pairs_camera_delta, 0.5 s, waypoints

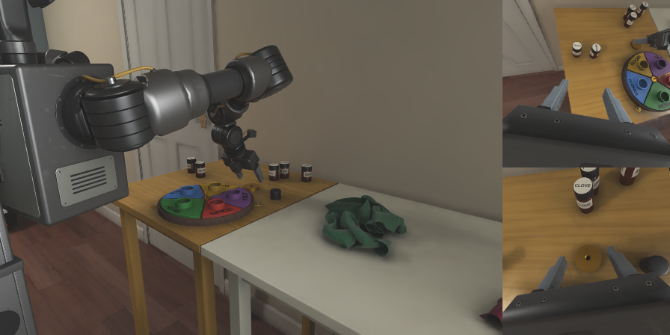R -4 31 1218, 34 63 70, 84 13 -52, 76. L -408 -142 1270, 61 65 45, 39 25 -89, 65. Camera 1237, -2 -96 -28

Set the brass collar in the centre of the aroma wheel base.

R: position x=+5 y=+27 z=+14 rotation rx=+0.5 ry=+0.0 rz=+0.0 | L: position x=+0 y=+0 z=+0
